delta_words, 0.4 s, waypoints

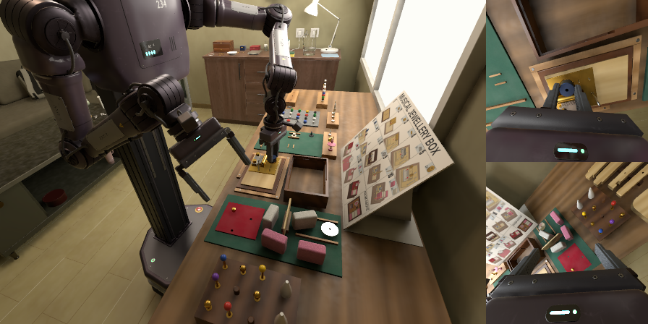R -55 320 383, 52 82 -22, -74 32 -59, 110. L 86 494 705, 0 100 0, -62 0 -79, 29. Base. Camera 550, -3 59 81, 100 5 0

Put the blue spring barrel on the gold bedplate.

R right 0 L down 11 tipaway 0 close 8 B500500500
